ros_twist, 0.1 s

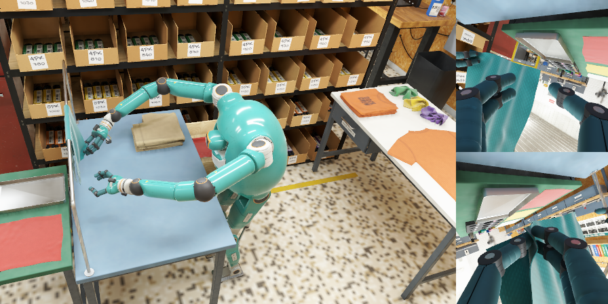R 741 -201 988, 69 63 -35, -57 78 28, 0, tips 0 -6 147, 12 7 148, -12 6 148. L 725 42 1000, 70 -64 -33, 58 77 -26, 44, tips 0 31 145, 12 -30 147, -12 -30 146. Base. Camera 727 1341 2279, -33 -68 -65, -93 36 10

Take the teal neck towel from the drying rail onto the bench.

right_twist: {linear: {x: -0.057, y: -0.002, z: 0.011}, angular: {x: 0.00, y: 0.00, z: 0.00}}
right_gripper: {position: 0.000}
right_thumb: {thumb_x: 0.000, thumb_y: 0.000, thumb_z: 0.000}
right_index: {index_x: 0.000, index_y: 0.000, index_z: 0.000}
right_middle: {middle_x: 0.000, middle_y: 0.000, middle_z: 0.000}
left_twist: {linear: {x: 0.000, y: 0.000, z: 0.000}, angular: {x: 0.00, y: 0.00, z: 0.00}}
left_gripper: {position: 0.044}
left_thumb: {thumb_x: 0.000, thumb_y: 0.000, thumb_z: 0.000}
left_index: {index_x: 0.000, index_y: 0.000, index_z: 0.000}
left_middle: {middle_x: 0.000, middle_y: 0.000, middle_z: 0.000}
cmd_vel: {linear: {x: 0.000, y: 0.000}, angular: {z: 0.00}}
